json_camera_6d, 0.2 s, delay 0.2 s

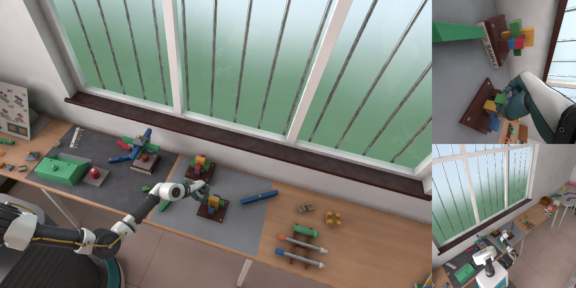R -47 255 1298, 61 66 45, 32 -72 61, 10, tips 16 28 124, 15 62 126, 7 45 63, -10 43 56, -22 41 51. Base. Camera 1228, 4 -64 -77
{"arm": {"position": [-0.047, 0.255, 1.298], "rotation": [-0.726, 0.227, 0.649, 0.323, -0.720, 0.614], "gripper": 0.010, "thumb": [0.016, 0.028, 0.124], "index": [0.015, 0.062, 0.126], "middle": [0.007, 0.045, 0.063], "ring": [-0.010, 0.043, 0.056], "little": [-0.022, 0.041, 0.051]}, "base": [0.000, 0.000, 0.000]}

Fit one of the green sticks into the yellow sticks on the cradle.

{"arm": {"position": [-0.047, 0.255, 1.298], "rotation": [-0.726, 0.228, 0.649, 0.323, -0.720, 0.614], "gripper": 0.023, "thumb": [0.016, 0.020, 0.124], "index": [0.015, 0.072, 0.126], "middle": [0.007, 0.043, 0.066], "ring": [-0.010, 0.041, 0.058], "little": [-0.022, 0.040, 0.054]}, "base": [0.000, 0.000, 0.000]}
